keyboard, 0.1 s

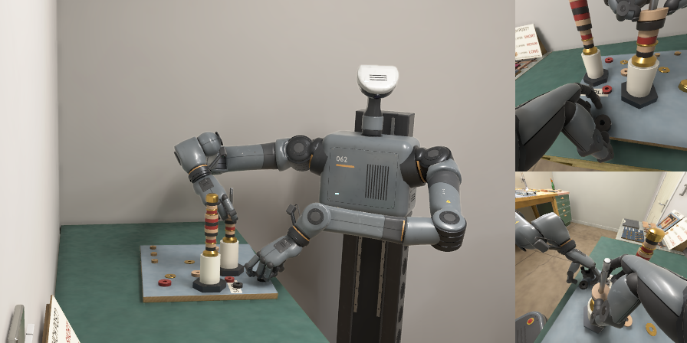R -55 480 1840, 45 88 18, 23 8 -97, 17, tips 17 23 108, 26 68 109, 6 45 66, -13 42 58. L 41 618 1782, -22 90 37, 78 -7 62, 28, tips 17 -16 108, 27 -77 109, 6 -44 75, -13 -40 67. Camera 648, 1 18 98, 100 -4 0

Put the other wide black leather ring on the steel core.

R> x1 thumb -1 -2 1 index 0 3 1 L> f4 x8 thumb -1 -1 0 index 0 1 0
